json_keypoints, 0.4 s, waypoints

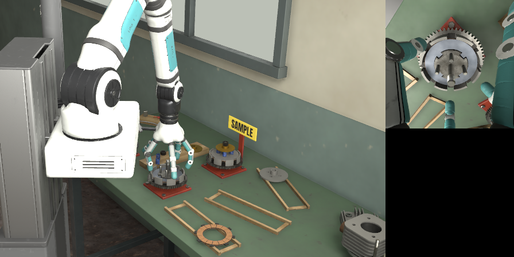R 252 366 93, 0 0 -100, 89 45 0, 112, tips 0 -64 147, 107 -35 134, 37 51 147, -37 52 147, -112 -36 129. Base. Camera 228 -1237 904, 6 92 -39, 100 -5 4
{"arm": {"points": [252.4, 366.2, 213.0, 193.6, 336.4, 93.1, 311.3, 395.2, 93.0], "thumb": [0.0, -64.1, 146.5], "index": [107.4, -35.3, 134.0], "middle": [37.3, 51.3, 147.1], "ring": [-37.2, 51.9, 146.8], "little": [-112.3, -36.5, 129.2]}, "base": [0.0, 0.0, 0.000]}

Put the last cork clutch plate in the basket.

{"arm": {"points": [311.7, 236.0, 230.6, 255.0, 202.4, 110.4, 369.5, 269.1, 110.8], "thumb": [0.0, -64.6, 146.5], "index": [110.1, -36.2, 131.5], "middle": [37.5, 51.9, 147.0], "ring": [-37.5, 52.5, 146.7], "little": [-111.9, -36.1, 129.6]}, "base": [-0.2, 0.0, 0.000]}
